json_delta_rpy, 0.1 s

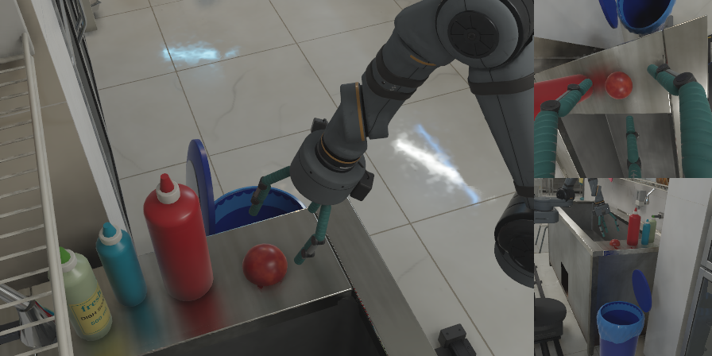R 466 -287 997, 31 -21 -93, -86 -48 -18, 112. Base. Camera 679 365 1845, -18 -66 -73, -95 32 -5

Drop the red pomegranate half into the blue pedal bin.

{"arm": {"position": {"x": 9.4, "y": 3.3, "z": -2.2}, "rotation": {"roll": -0.4, "pitch": -0.4, "yaw": 0.1}, "grip": 0.85}}
